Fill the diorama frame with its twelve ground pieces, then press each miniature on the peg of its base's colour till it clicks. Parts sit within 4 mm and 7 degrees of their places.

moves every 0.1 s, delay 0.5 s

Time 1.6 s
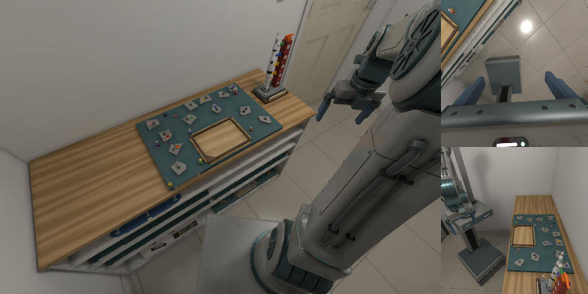C555 R594612350500600500600500490110e552520280

hold
B496500494
B484500480
B469501461
R501499496 B457502444
R502499497 B451503436
B451503437
B457502446
B468501462
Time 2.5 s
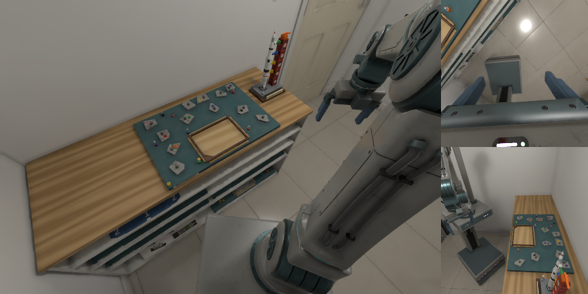C555 R593612350501600500600499490110e552520281

R499500502 B484501481
B502500490
R498501503 B520500484
B535499467
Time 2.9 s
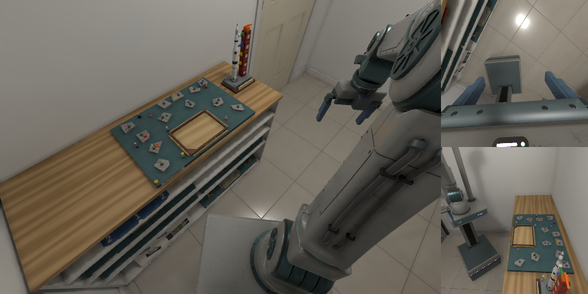C555 R594612350500600500599500490110e551520283

R501501502 B547498452
R502501501 B555497443
B557497443
R501500500 B553498447
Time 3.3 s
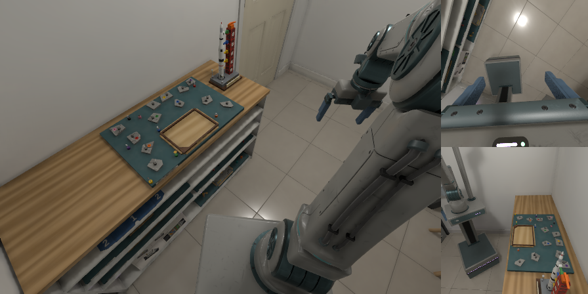C555 R594612350500600500600500490110e552520280

B544498457
B531499469
B515500485
R498499498 B504500502
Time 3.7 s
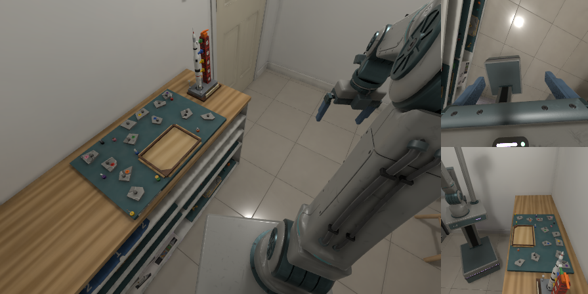C555 R594612350501600500600499490110e551520277

R498499498 B501500513
B505500522
R500501502 B509500530
B512500538
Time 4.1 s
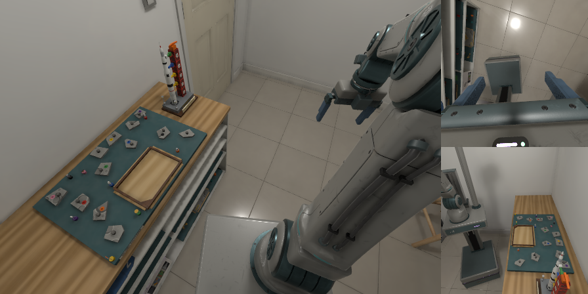C555 R594612350500600500599500490110e552520279

R499500500 B514500546
B516501554
R499500501 B517501560
B519501566
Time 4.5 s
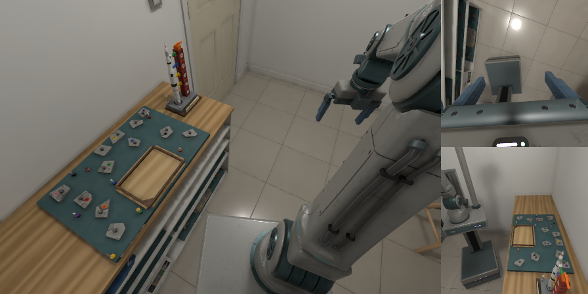C555 R594612350500600500600500490110e552520280

B521501571
B523502577
B524502581
B524502583
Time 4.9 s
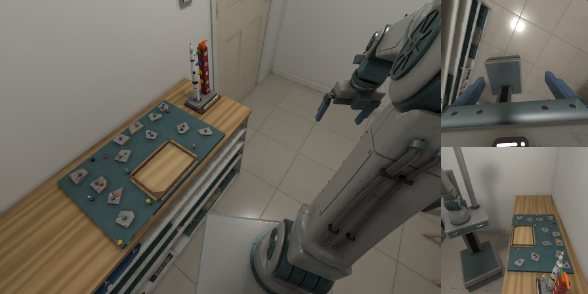C555 R593612350500600500600500490110e553520279

B525502584
B525502585
B525502585
B525502584
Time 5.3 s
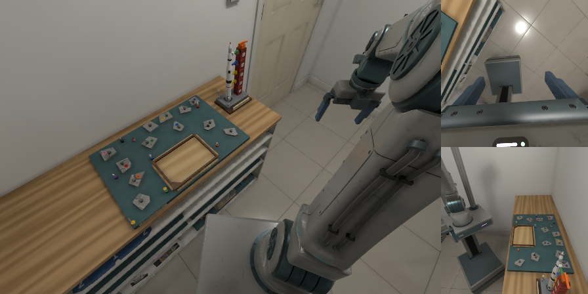C555 R593612350500600500600500490110e553520279

B524502582
B523502579
B522502574
B521502569
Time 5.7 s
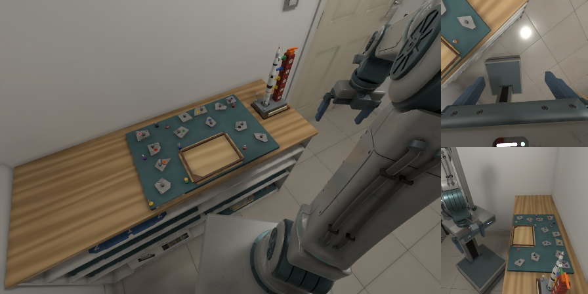C555 R593612350500600500600500490110e553520278

B519502562
B517501556
B515501549
B512501542
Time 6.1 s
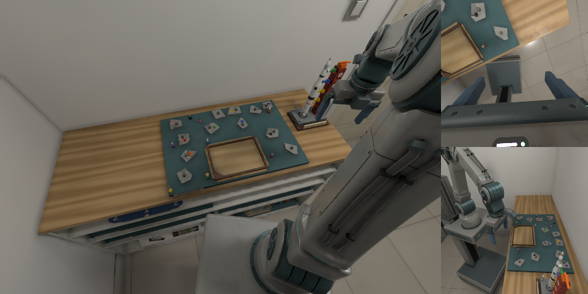C555 R593612350500600500600500490110e553520279

B510501534
B507501525
R501500499 B505501517
hold
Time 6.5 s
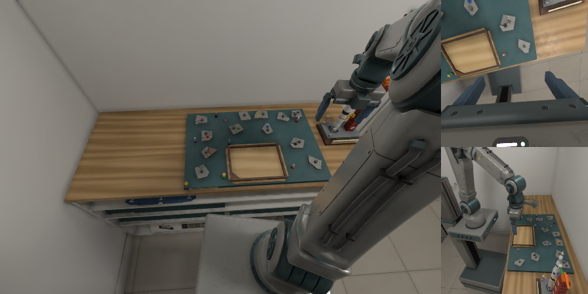C555 R593612350501600500600499490110e553520279

hold
hold
R506501497500500500460 B500500500
R515505494500500501460
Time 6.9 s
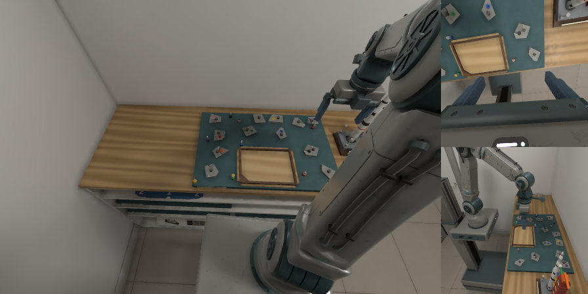C555 R593612350501600500600499490110e552520280

R532516487500500501460
R546527482500500500460
R548535481500500500472
R541537483
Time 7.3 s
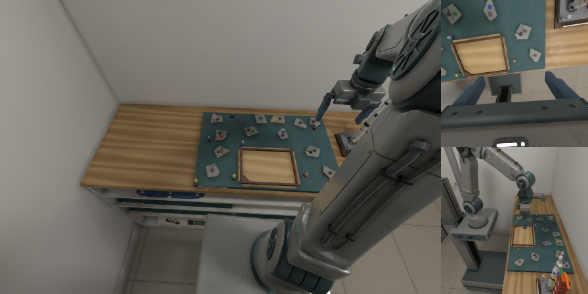C555 R594612350501600500600500490107e552520280

R525538489
R511537495
R502537499
R499537500
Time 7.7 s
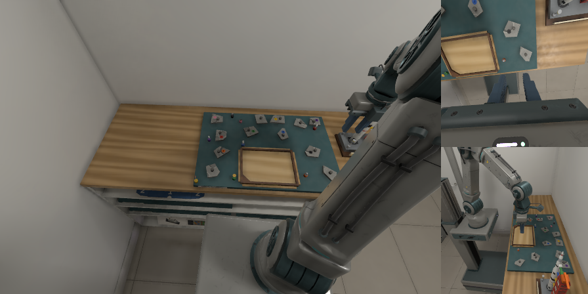C555 R608620344500600500600500490024e556521284

R500537500
R500537500
R500537500
R500537500
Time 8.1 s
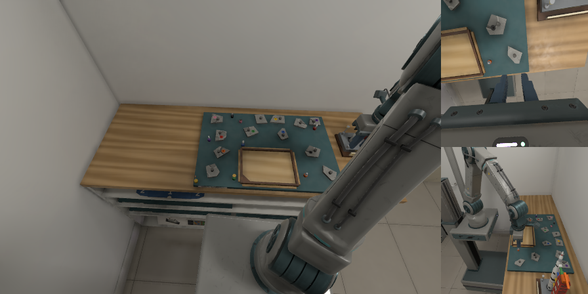C555 R617636340499600500600501490024e565526291

R500537500
R500536500
R499530499
R499522499
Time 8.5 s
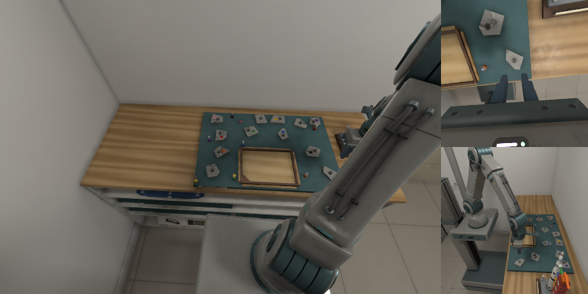C555 R617652340500600500600500490024e570530299

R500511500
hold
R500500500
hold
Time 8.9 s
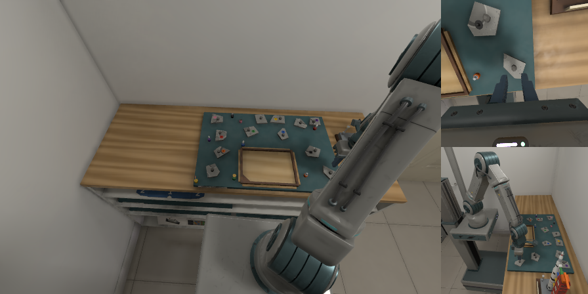C555 R617667340500600500600500490024e577537306

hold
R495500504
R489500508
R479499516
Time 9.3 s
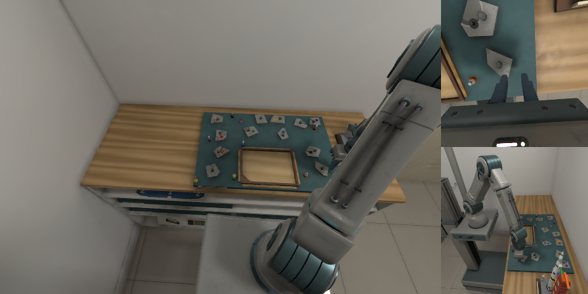C555 R617672340500600500600500490024e579540309

R472499522
R475500520
R484501512
R494500505
